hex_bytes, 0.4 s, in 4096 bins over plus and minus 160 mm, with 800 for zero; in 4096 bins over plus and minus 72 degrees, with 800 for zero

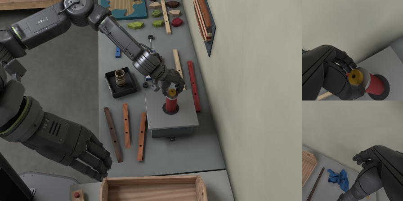R -121 478 243, 0 100 0, 99 0 -15, 81, tips 13 -10 103, 18 89 104, 3 90 105, -11 90 102, -24 88 86. L 82 929 741, 0 100 0, -95 0 -32, 38, tips 13 -14 104, 18 -64 105, 3 -64 105, -11 -65 103, -23 -66 91. Base. Camera 1147, 0 80 60, 100 0 0

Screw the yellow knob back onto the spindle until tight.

8037FC7FE8008008000008008008008008008008008008008008008008008008007F78047FC80A7F87F88F18017E180080082680080082C80180082D7FA800828800800800800
